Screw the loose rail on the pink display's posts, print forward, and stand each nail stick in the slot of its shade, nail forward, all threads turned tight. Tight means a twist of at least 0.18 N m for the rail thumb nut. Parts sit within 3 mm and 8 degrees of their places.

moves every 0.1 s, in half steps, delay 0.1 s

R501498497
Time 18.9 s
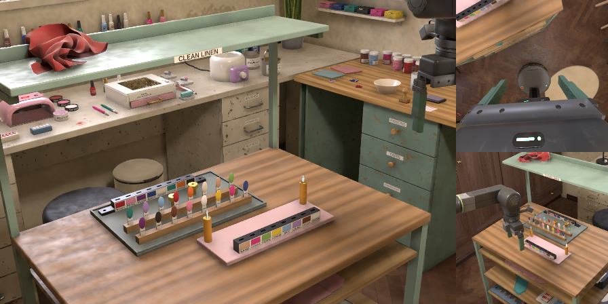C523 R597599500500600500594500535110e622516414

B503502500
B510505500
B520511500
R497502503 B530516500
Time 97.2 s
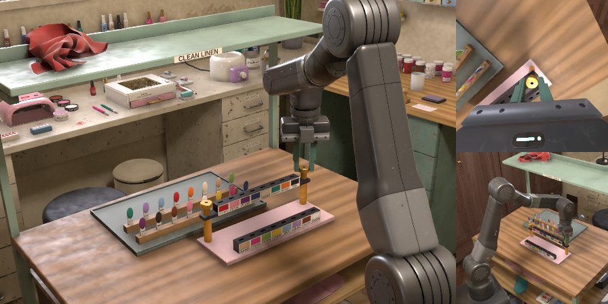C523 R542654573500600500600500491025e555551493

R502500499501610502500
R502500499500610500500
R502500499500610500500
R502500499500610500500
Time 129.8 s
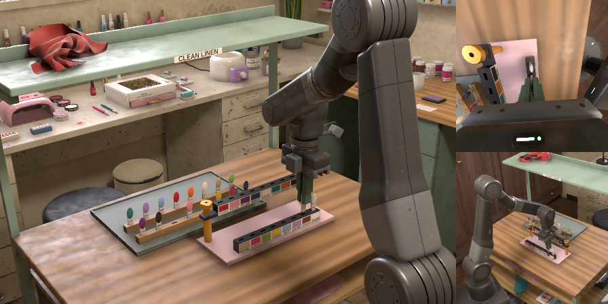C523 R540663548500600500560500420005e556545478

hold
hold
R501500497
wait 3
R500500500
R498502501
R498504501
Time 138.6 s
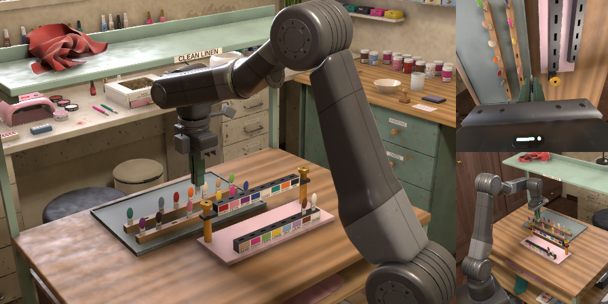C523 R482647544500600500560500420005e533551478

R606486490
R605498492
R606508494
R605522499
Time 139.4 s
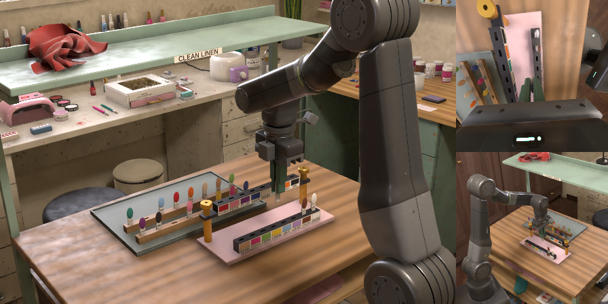C523 R527654542499600500559500419005e555543471

R537542502
R517530501
R506518498
R501508497
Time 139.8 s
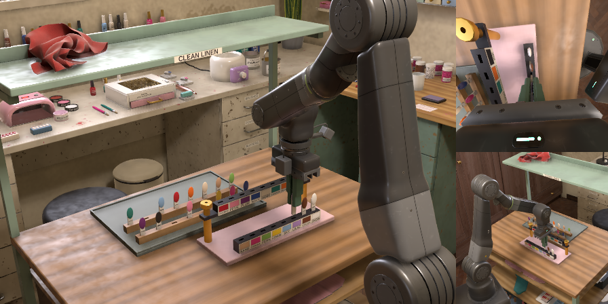C523 R534662543500600500559500419005e555544475

R499502498
hold
R500500500
hold
hold
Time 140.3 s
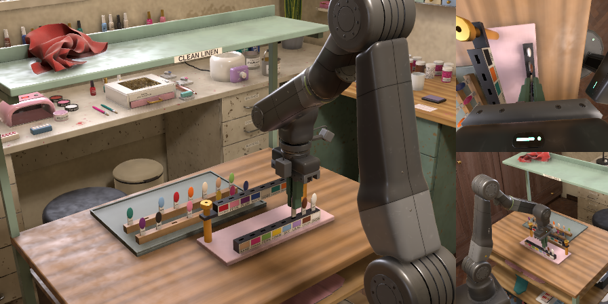C523 R534663543500600500559500419005e555544475

hold
hold
hold
R499500498
hold
R499500498
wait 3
R502500499
R503502501
R503506501
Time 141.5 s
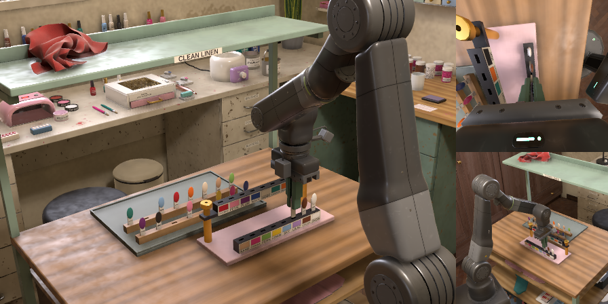C523 R534663543500600500559500419005e555544476

R500510500
R499512498
R501510497
R501510497
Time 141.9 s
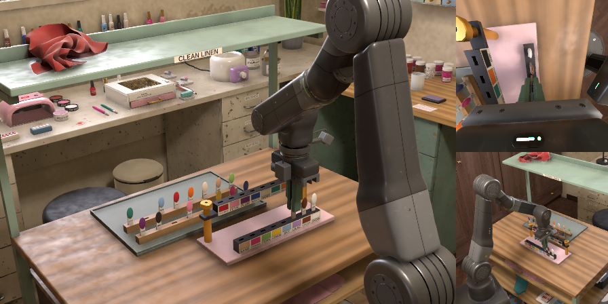C523 R534665543500600500559500419005e554545477

R500510500
R500510500
hold
R501502497500500500514
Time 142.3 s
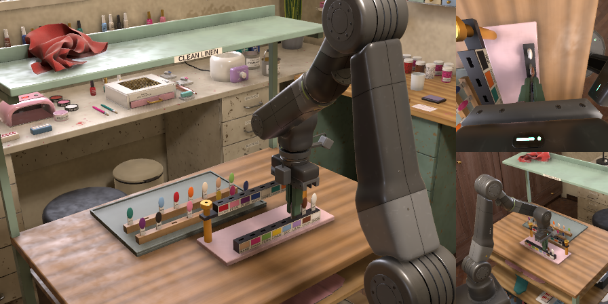C523 R534668543500600500559500419005e553546479

hold
hold
hold
hold
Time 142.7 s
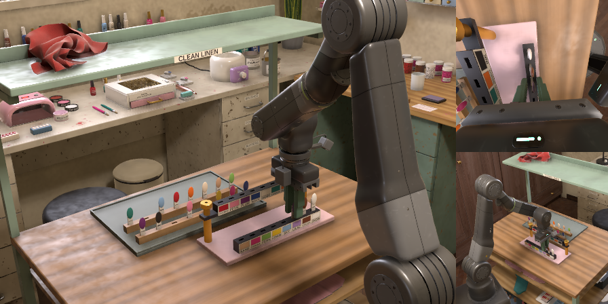C523 R534668543500600500559500419019e553546479

hold
R502480499
R502462499
R501452497
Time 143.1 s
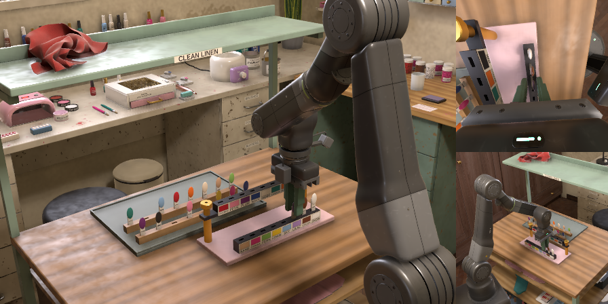C523 R534666543500600500559500419019e554545478

R497450499
R490452501
R476460504
R452472508
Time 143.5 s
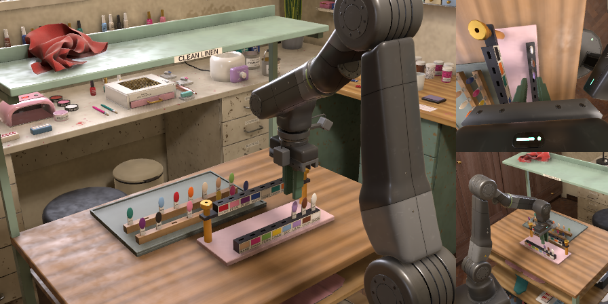C523 R532655544500600500559500419019e557543472

R429480513
R413488517
R405494517
R400500517500498500500
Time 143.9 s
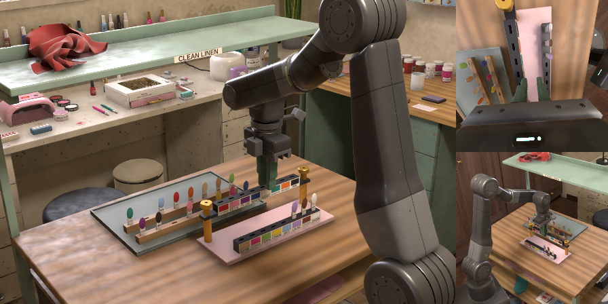C523 R516652547500600500559500419019e551545474

R400506517
R401514518
R401520518
R401524518
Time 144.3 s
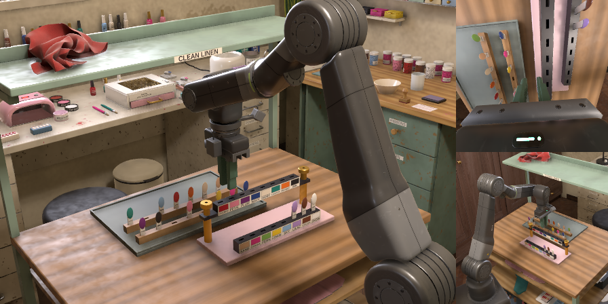C523 R494654551501600500560499420019e539550481

R403526518
R403526518
R403522518
R412512515501498502500
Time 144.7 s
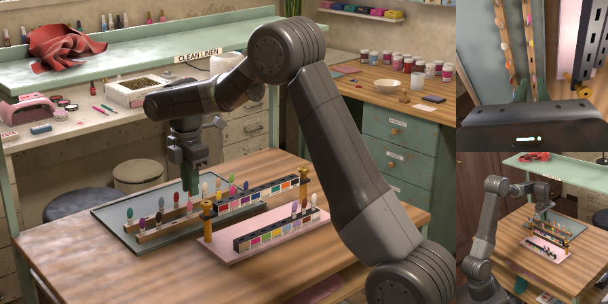C523 R472660555501600500560499420019e524560488

R424502513
R446496510
R468496506
R488500502
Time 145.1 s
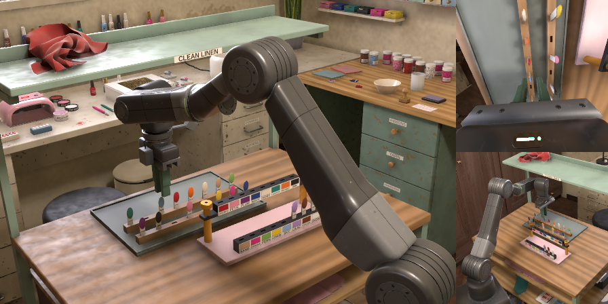C523 R456661558501600500560500420019e514569492

R498506501
R502506499
hold
R504500499
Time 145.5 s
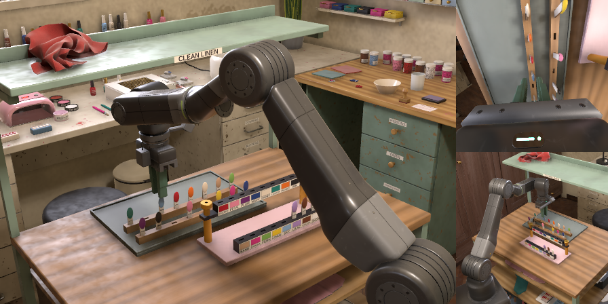C523 R455662559500600500560500420019e512570493

hold
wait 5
R504496499
hold
hold
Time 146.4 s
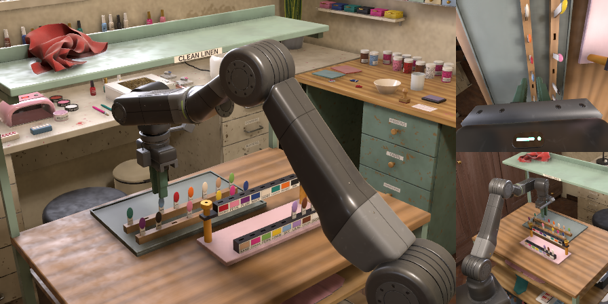C523 R456662559500600500560500420019e512570493

hold
R502512499
R501526497
R501534497
R502536499
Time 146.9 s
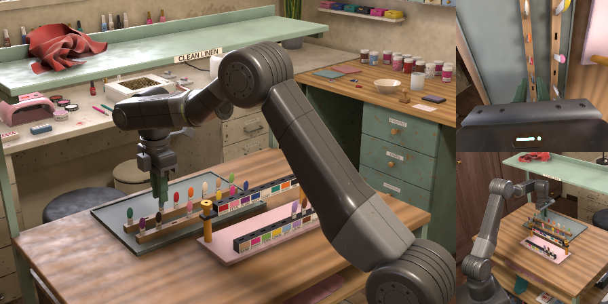C523 R455666559500600500560500420019e512571493

R502530499
R504520499
R504508499
hold
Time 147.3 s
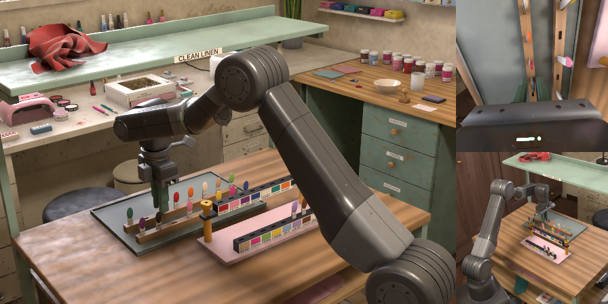C523 R456672559500600500560500420019e510573495

hold
R502498499500500500481
hold
hold
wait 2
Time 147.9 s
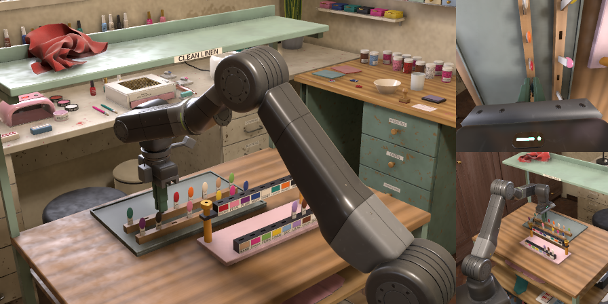C523 R456672559500600500560500420006e510573495

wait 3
R501472497
R503446497
R513434494
R525438487
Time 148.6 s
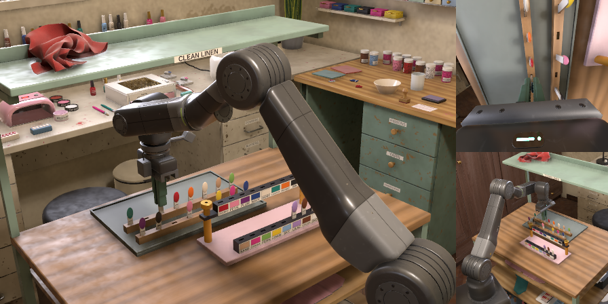C523 R456666558500600500560500420005e512571494

R545446477
R563454468
R578460463
R588466460500502500500
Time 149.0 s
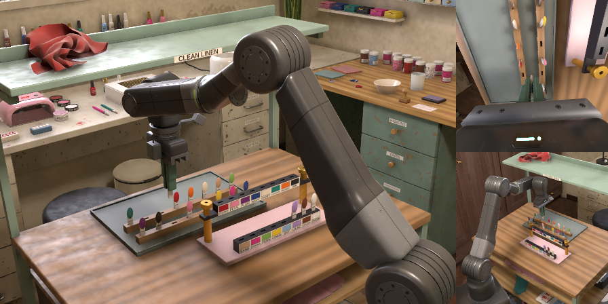C523 R466654553500600500560500420005e524559486

R593470463
R592470467
R594472471
R594478473
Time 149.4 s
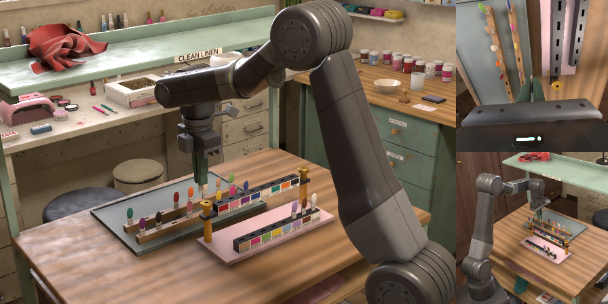C523 R484648546500600500560501420005e535551479

R595488476
R594500479
R595514483
R597530487
